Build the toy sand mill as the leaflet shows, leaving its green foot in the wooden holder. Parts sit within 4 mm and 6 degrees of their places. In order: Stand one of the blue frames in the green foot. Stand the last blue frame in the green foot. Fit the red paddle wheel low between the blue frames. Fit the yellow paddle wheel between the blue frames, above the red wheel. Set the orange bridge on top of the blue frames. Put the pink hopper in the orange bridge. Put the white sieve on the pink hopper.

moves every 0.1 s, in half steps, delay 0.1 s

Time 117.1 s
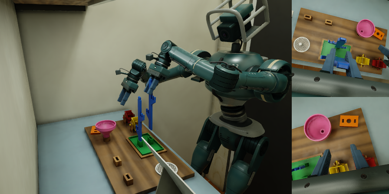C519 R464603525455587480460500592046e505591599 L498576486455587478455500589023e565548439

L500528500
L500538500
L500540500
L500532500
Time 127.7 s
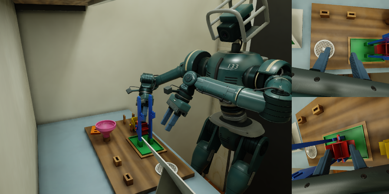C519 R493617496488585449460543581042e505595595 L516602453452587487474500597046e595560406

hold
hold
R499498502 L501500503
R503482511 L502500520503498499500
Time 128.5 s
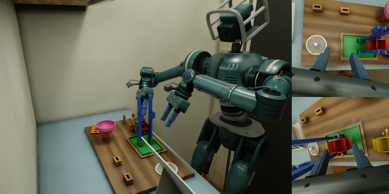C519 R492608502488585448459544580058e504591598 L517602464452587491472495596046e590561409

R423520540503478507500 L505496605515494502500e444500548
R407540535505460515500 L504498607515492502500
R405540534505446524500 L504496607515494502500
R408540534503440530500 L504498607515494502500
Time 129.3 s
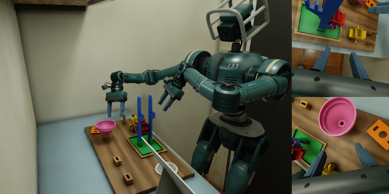C519 R453622519500585448405517528068e504588601 L513603511449586506462471588046e565566438

R407538535501440531500 L419542543512496503500
R411538533500452523500 L416546524510496503500
R420536529500464516500 L421544516510496503500
R443526522502480508500 L439532508508498502500
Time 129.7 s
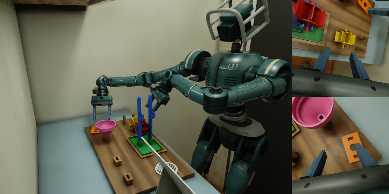C519 R433630526505585447400501491068e498587587 L496613519447584511459464584046e562572448

R461518514502492504500 L459522503
R480508507 L479510499
R493502503500500500500
hold
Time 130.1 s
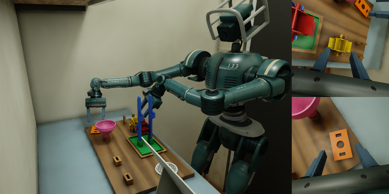C519 R428632528506585448401500488068e496584580 L491616519447584512459462583046e561574450

hold
hold
hold
L486522504502498501500
L473544507
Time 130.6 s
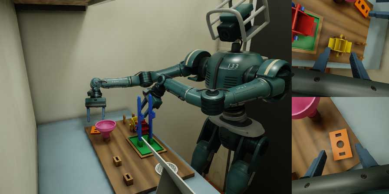C519 R428632528506585448401500488068e496584580 L489617519447584512459462583046e561575451

L473542507
L481530505
L485524502
L487520502
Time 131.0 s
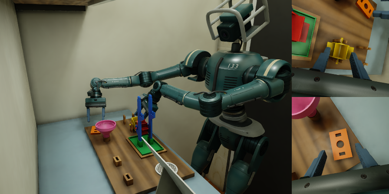C519 R428632528506585448401500488068e496584580 L485625520447584512458461582046e561578455

hold
L497502501
L500500500500500500481
hold
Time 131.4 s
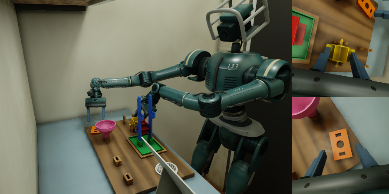C519 R428632528506585448401500488068e496584580 L484626521446584512458461582046e561579456

hold
hold
hold
hold
L500500500500500500496
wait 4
L500482500
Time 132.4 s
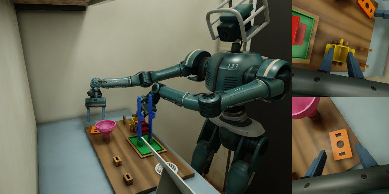C519 R428632528506585448401500488068e496584580 L484626521447584512458461582031e561579456

L500460500
L500434500
L497418498
L484408484
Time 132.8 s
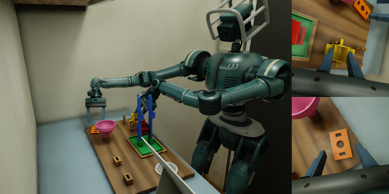C519 R428632528507585448401500488068e496584580 L484618521447584512458461582031e560575455

L470408468
L458412454502500501500
L452420444
L454426433502500501500
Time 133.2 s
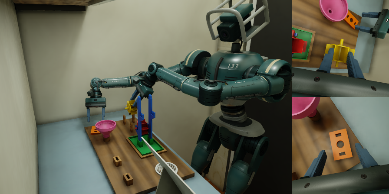C519 R428632528506585448401500488068e496584580 L477596513447584513458461582031e559562454

L461430425502500501500
L479444413502500504500
L500460402
L520476396502500501500
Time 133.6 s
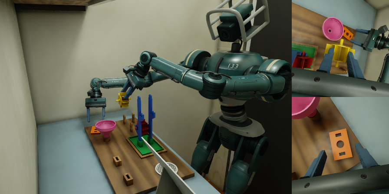C519 R428632528507585448401500488068e496584580 L470583498446583514459459582031e560557450

L533490397
L541500396502500501500
L543502400
L554500409503500499500
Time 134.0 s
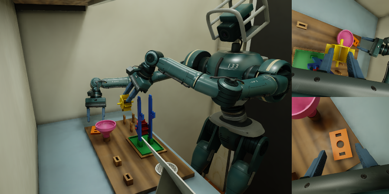C519 R428632528507585448401500488068e496584580 L478580472444582515460458581031e572560427

L570502425
L588506461
L597510502
L581512536500500500500
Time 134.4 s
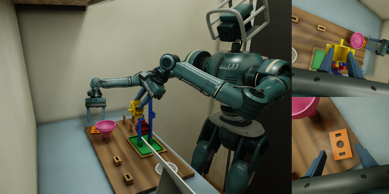C519 R428632528507585448401500488068e496584580 L492581460444582516460457581031e582563416

L552514557
L516518559
L490518552501502498500
L486510531
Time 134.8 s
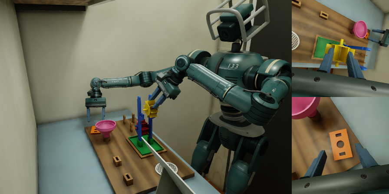C519 R428632528506585448401500488068e496584580 L503584471445582516460457581031e584566415

L496504511502500501500
L500500500
R500500500
L499500502
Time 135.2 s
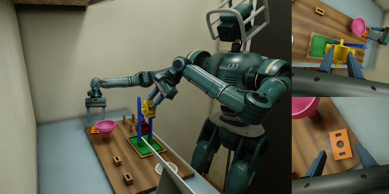C519 R428632528506585448401500488068e496584580 L502585473444581517460456580031e583566415

L494508510
L488520516498500499500
L491530511
L498536503
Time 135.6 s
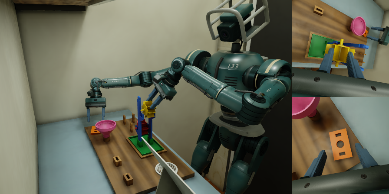C519 R428632528506585448401500488068e496584580 L500588475445582516460457581031e581568417

L501534498
L502526497
L502514497
L501504498
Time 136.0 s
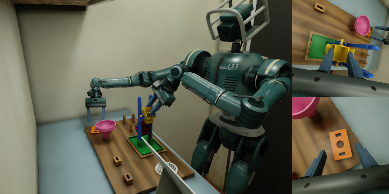C519 R428632528506585448401500488068e496584580 L500594475445582516460457581031e582571416

hold
hold
L500500500501500498511
hold
hold
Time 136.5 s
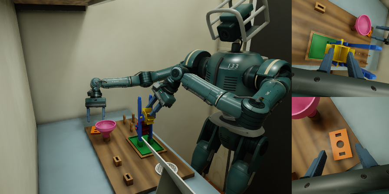C519 R428632528506585448401500488068e496584580 L501595475445582517460457581038e583571416

hold
hold
hold
R502510489 L511482497
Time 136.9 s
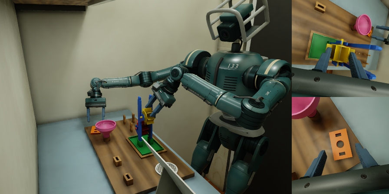C519 R428632528506585448401500488068e496584580 L501595475445582517460457581042e583571416

R503520479 L524464491499502502492
R505526473502498501500 L539454481497502501500
R506526471502498501496 L547462472494504499500
R504526481 L542504457487510499500
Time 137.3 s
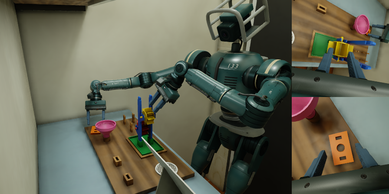C519 R429636523507586449401500487067e496586576 L507587472445582516461458582034e587567412

R501524494 L531554448482514499500
R498518499 L524578444480516498500
R498514499500500500460 L524580444478518498500e550522474
R500508500500500500460 L524580444477516500500e548518477
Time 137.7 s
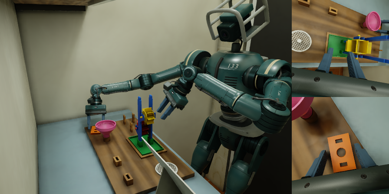C519 R429641522507586449401500487059e496587574 L514598461447584510470470590034e598571406

R500502500500500500460 L522578443478516498500
R500502500500500500490 L522580443478516498500
R500502500500500500490 L522578443478516498500
R500502500500500500490 L522574448479516499500
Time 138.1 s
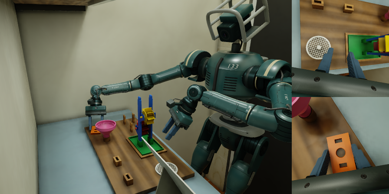C519 R429642522507586449401500487051e496587574 L518614450449586503480484597034e605575403

L518562455482514499500
L514548464487510499500
L509532477491506499500
L504516489
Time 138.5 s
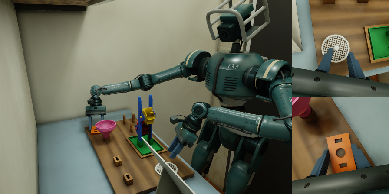C519 R429642522507586449401500487051e496587574 L522627440450586497490498600034e613579401

hold
hold
hold
R500482500
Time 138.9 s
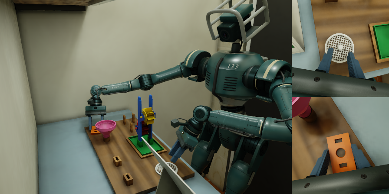C519 R429642522507586449401500487051e496587574 L523630438450586496491500600034e614579401

R500458500500502500500
R497428501500512500500
R497410501498524499500
R497398501498530499500
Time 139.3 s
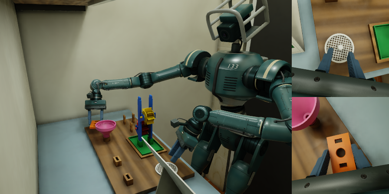C519 R429628522502586448400500496051e496584581 L523629438450586496491499600034e614579401

R496394500498532499500
R496392500500532500500
R497392501500534500500
R501394498498534499500
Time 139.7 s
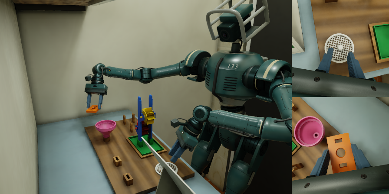C519 R428604522489586449402499521051e496578588 L523629438450586496491499600034e614579401

R509396493498534499500
R529408482501534498500
R550424471501536498500
R569448462500534500500e501498505
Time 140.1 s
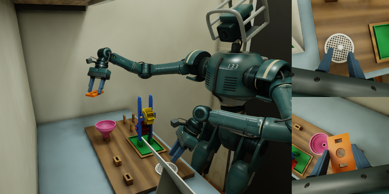C519 R434584518476586454411500546051e495572590 L523629439450586496491499600034e614579401

R582468456498530499500e502508501
R590480451498528499500
R591486449499526497500
R591488449499524497500
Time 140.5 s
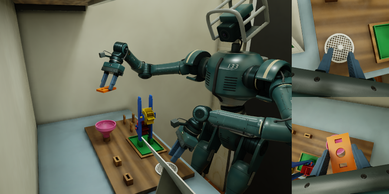C519 R453578508466585460423500564051e495573588 L523629439450586496491499600034e614579401

R592488447501524498500
R591486449500526500500e487486451
R592486450500526500500e486464452
R592486450499526497500e487446451
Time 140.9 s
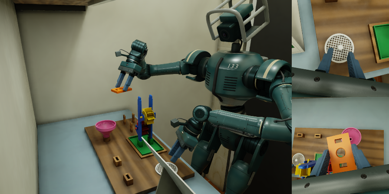C519 R470576499460585466435499576051e493572581 L523629438450586496491499600034e614579401

R591488452499526497500e490436446 Le500498500
R588488454498524499500e495428441 Le500500500
R578490458498522499500e501428443
R555500470499516497500e504448458
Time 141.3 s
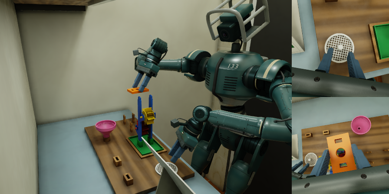C519 R490573488454585474450500587051e491558569 L523630438450586496491499600034e614579401

R530512485501508498500e504468481
R511512493500504500500e502484492
hold
hold
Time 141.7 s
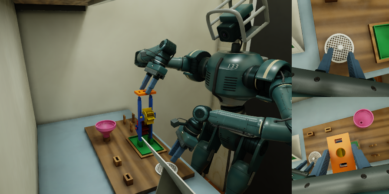C519 R496575485453585477456500590051e492550563 L523629439450586496491499600034e614579401

hold
R499506502501500498500
R499512502e500494507
R497518501e501490510
R499520502e500494512
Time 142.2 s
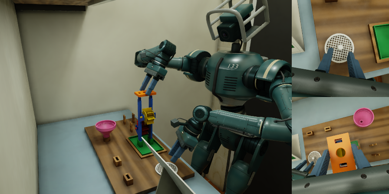C519 R496577485454586478456499590051e492549564 L523630439450586496491499600034e614579401

R500524500500498500500
R500522500
R500516500
hold
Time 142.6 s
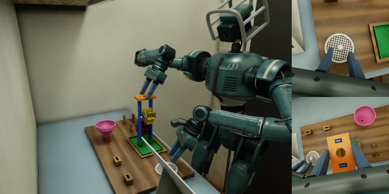C519 R496581485454586477455499589051e492550565 L523629439450586496491499600034e614579401

hold
hold
R500504500501500498515
hold
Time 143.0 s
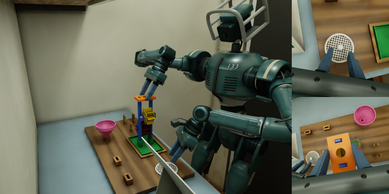C519 R496581485454586477455499589051e492550566 L523629439450586496491499600034e614579401

hold
hold
hold
hold
R510482503
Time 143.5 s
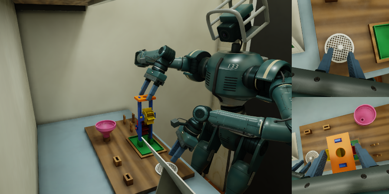C519 R496582485454586478455499589066e492550565 L523629439450586496491499600034e614579401

R516464512500500500540e505468503
R510448529499500502540e508454526
R492444549499500502540e511454553
R461462563500498500540e510480578
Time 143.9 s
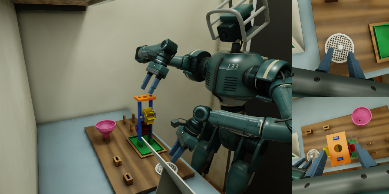C519 R497572492453586477455499589066e493542571 L523629438450586496491499600034e614579401

R432484571500498500540e509508594
R419506570499498502540
R417524558499498502535
R421550535
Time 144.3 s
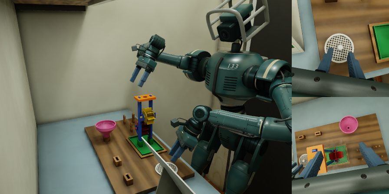C519 R481572506454585476454500589093e495547590 L523629439450586496491499600034e614579401

R426572512499500502500
R434586493
R442592484499498502500
R447592480
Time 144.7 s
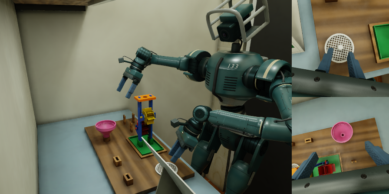C519 R466590506453585475453500588110e496556594 L523629438450586496491499600034e614579401

R448592478
R449588479499498502500
R454580480
R465562484
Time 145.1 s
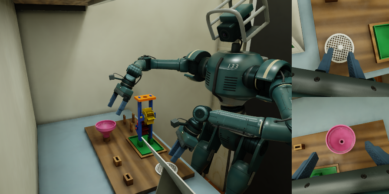C519 R455609502453585474452500588110e494563590 L523629439450586496491500600034e614579401

R478542489499500502500
R490520494
hold
hold
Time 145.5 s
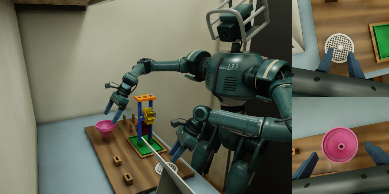C519 R452615500453584474452500588110e494565588 L523629439450586496491499600034e614579401

hold
R494516494
R488532488
R486534489
R486526492
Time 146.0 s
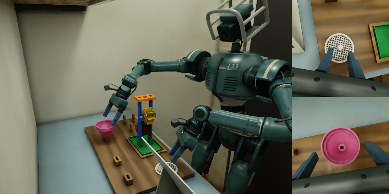C519 R450619499453584474452500588110e493568586 L523629439450586496491499600034e614579401

R488522493
R490520494
R490518494
R491516495
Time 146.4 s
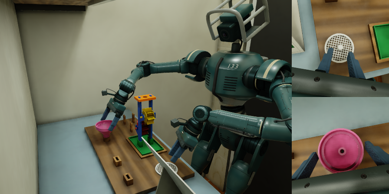C519 R448624497453584474452500588110e493570584 L523629439450586496491499600034e614579401

R495510497
hold
hold
R499500502500500500487
hold
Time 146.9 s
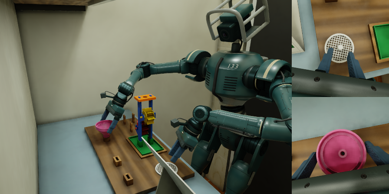C519 R447626496453584474452500588110e493570583 L523629439450586496491499600034e614579401

R500500500
hold
hold
R500500500500500500496
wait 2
R500482500
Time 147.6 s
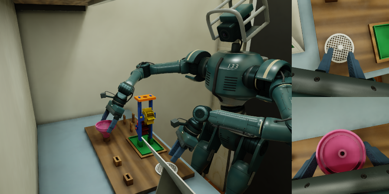C519 R447626497453584474452500588100e493570583 L523629439450586496491499600034e614579401

R500464500
R500446500
R503438499e498470503
R519432500
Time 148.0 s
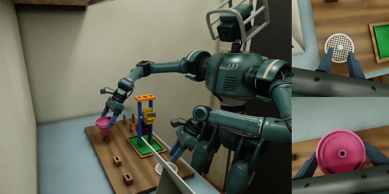C519 R447617497453584474452500588100e493566584 L523629439450586496491499600034e614579401

R535430500
R548420498
R555410498
R558404500
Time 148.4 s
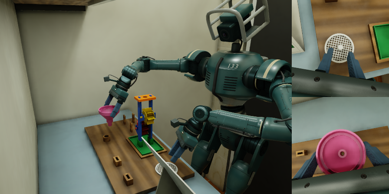C519 R454603496453584474452500587100e493561585 L523629439450586496491499600034e614579401

R558404500499500497500
R559404498e501456494
R558406497e502454489
R558404497e503452483
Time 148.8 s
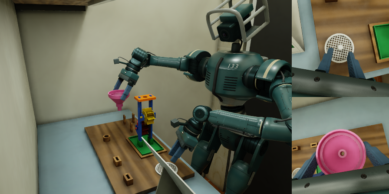C519 R466582497453584474452500588100e493553584 L523630439450586496491499600034e614579401

R559406498
R565414488500498500500
R573428476
R574462458
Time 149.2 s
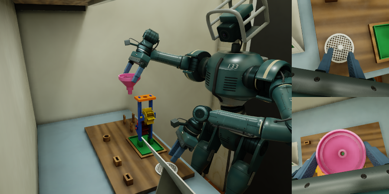C519 R481560495453584474451500587100e494540577 L523629439450586496491500600034e614579401

R569494446e506464443
R549516457e509468461
R528520477e504486481
R510516492
